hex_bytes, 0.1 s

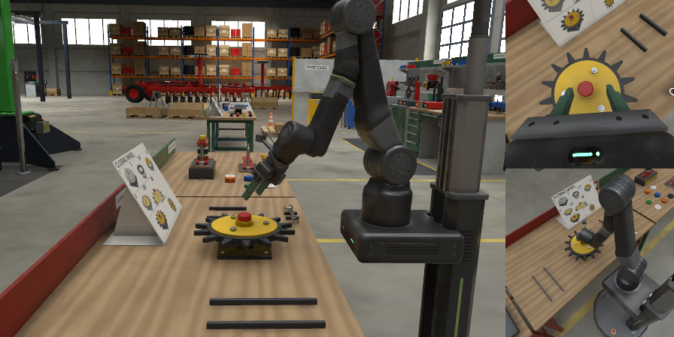R 6 330 1288, -51 80 33, 54 0 84, 62. Base. Camera 510, 0 19 98, 100 -1 0

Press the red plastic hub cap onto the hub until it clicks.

8058437508008008006EB800800800
